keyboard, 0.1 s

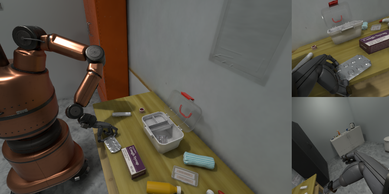R -517 229 287, 93 29 -24, -28 11 -95, 81, tips 13 -10 103, 18 89 104, 3 90 105, -11 90 102. L -162 586 512, 31 86 -42, -81 0 -59, 31, tips 13 -10 92, 13 -71 91, 5 -37 60, -8 -34 54. Camera 589, 2 54 84, 100 -3 0

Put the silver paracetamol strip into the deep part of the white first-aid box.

L> r7 x15 middle 0 0 -2
